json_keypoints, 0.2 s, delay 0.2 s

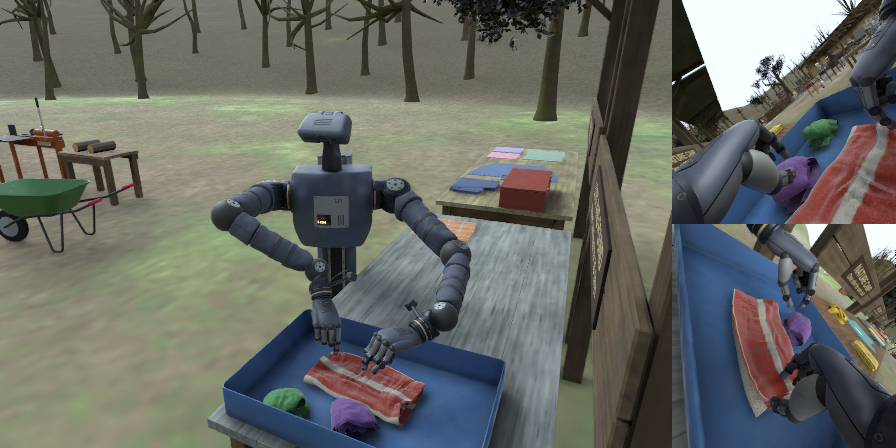R 548 34 860, 10 3 -99, 94 32 11, 16, tips 14 25 124, 16 68 126, 6 44 74, -10 40 66, -22 39 59. L 701 139 912, 28 -52 -81, -38 72 -59, 6, tips 15 -32 124, 16 -62 126, 6 -44 74, -10 -40 66, -21 -39 59. Base. Camera 1608 132 1616, -94 -7 -34, -7 100 -2
{"right": {"points": [535.3, 30.3, 979.4, 530.9, 28.1, 858.2, 564.4, 39.3, 862.0], "thumb": [14.2, 25.2, 124.4], "index": [16.0, 67.7, 125.7], "middle": [6.1, 43.8, 74.0], "ring": [-9.8, 40.4, 66.1], "little": [-21.5, 39.4, 59.5]}, "left": {"points": [667.3, 200.7, 1009.5, 695.9, 147.9, 904.8, 705.7, 129.5, 919.9], "thumb": [14.6, -32.0, 124.2], "index": [15.6, -61.6, 125.6], "middle": [6.3, -44.0, 74.4], "ring": [-9.7, -40.2, 65.8], "little": [-21.4, -39.3, 59.3]}, "base": [0.0, 0.0, 0.000]}

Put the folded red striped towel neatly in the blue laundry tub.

{"right": {"points": [534.2, 33.3, 972.2, 529.6, 32.2, 851.0, 564.3, 35.8, 854.7], "thumb": [15.0, 26.1, 124.4], "index": [15.2, 68.0, 124.9], "middle": [6.1, 43.8, 74.1], "ring": [-9.8, 40.5, 65.7], "little": [-21.3, 39.4, 59.5]}, "left": {"points": [667.3, 200.7, 1009.6, 695.8, 148.0, 904.8, 705.6, 129.4, 920.1], "thumb": [14.7, -31.9, 124.3], "index": [15.3, -62.0, 125.9], "middle": [6.3, -43.9, 74.4], "ring": [-9.8, -40.5, 65.7], "little": [-21.2, -39.3, 59.3]}}
